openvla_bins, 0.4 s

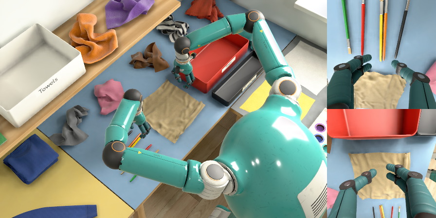R 88 -122 1911, 4 58 81, 78 50 -39, 21, tips 0 -20 146, 12 18 147, -12 18 147. L -112 90 1815, 3 56 83, -80 -48 35, 45, tips 0 31 146, 12 -30 147, -12 -30 147. Base. Camera 1614, -4 -57 -82

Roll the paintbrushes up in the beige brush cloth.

162 137 108 129 130 131 49 128 127 128 128 129 128 128 129 128 139 171 102 129 131 131 136 128 134 127 128 121 127 128 123 127 128 128 128
